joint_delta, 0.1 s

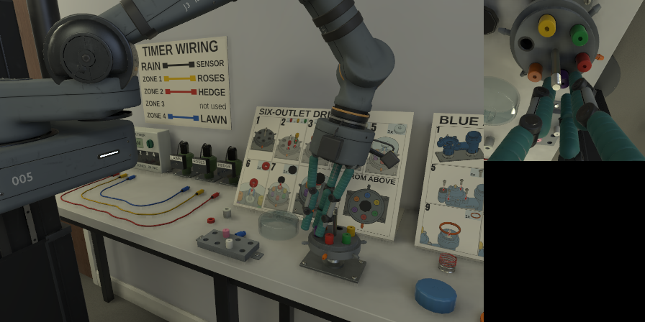R joints -34 -10 53 92 -11 57 145, 424 335 89, -22 -13 -97, 85 -51 -12, 18. Torso joints 825. Base. Camera 614 -211 388, -52 81 -28, 85 53 -4

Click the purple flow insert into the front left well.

R500501508497502494501491
